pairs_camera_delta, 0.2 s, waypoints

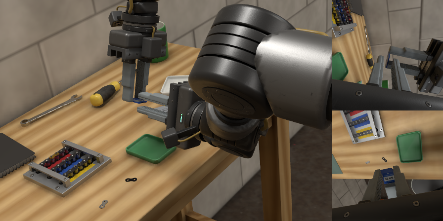R -61 -31 1031, -10 96 25, 65 -13 75, 23. L -38 -14 1016, -75 -22 62, 9 -97 -25, 16. Camera 616, -14 -86 -49

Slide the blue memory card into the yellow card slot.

R: position x=+0 y=+0 z=+0 grip=-22 | L: position x=-1 y=+0 z=+0 rotation rx=-0.3 ry=+0.1 rz=-0.1
